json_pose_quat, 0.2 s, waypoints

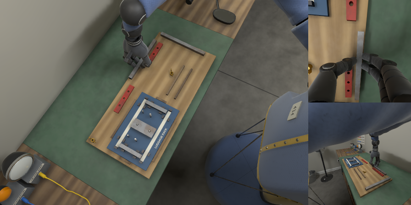R 769 -185 40, 3 -1 -100, 98 -18 3, 10, tips 0 -18 176, 15 14 178, -15 14 178. Base. Camera 470 321 992, 16 -33 -93, -95 -32 -5
{"arm": {"position": [0.769, -0.185, 0.040], "rotation": [0.013, 0.769, 0.638, 0.009], "gripper": 0.010, "thumb": [0.000, -0.018, 0.176], "index": [0.015, 0.014, 0.178], "middle": [-0.015, 0.014, 0.178]}, "base": [0.000, 0.000, 0.000]}

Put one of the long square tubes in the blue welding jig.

{"arm": {"position": [0.768, -0.186, 0.065], "rotation": [0.015, 0.768, 0.640, 0.011], "gripper": 0.000, "thumb": [0.000, 0.004, 0.166], "index": [0.015, -0.004, 0.171], "middle": [-0.015, -0.003, 0.170]}, "base": [0.000, 0.000, -0.001]}
